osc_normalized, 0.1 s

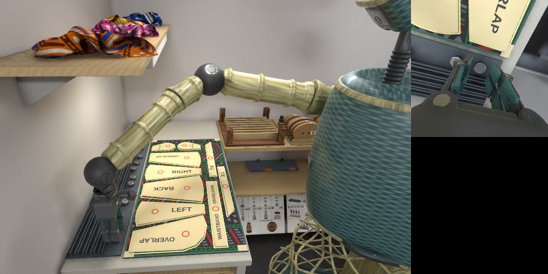R 793 270 837, 0 1 -100, -30 95 1, 39. Base. Camera 374 756 1490, 21 -86 -47, -97 -24 1

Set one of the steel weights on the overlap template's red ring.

[0.000, 0.001, -0.033, 0.000, 0.000, 0.000, 0.30, 0.000, 0.000, 0.000]
